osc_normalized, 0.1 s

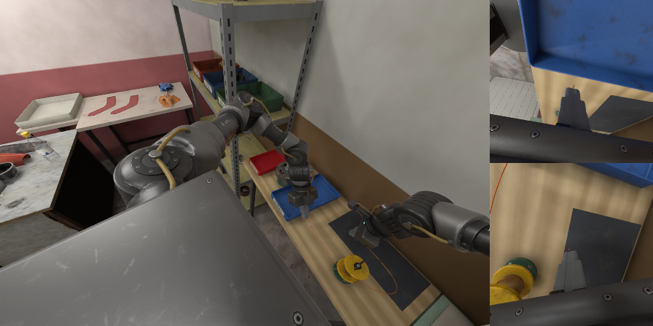R 556 28 908, 11 15 -98, 94 30 15, 0. L 476 182 879, -7 -49 -87, 99 -17 2, 0. Base. Camera 95 67 1531, 38 57 -73, 83 -55 0

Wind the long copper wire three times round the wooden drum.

[-0.132, 0.099, 0.004, -0.015, -0.037, 0.205, 1.00, 0.000, 0.000, 0.000, 0.000, 0.000, 0.000, 0.99, 0.000, 0.000, 0.000]
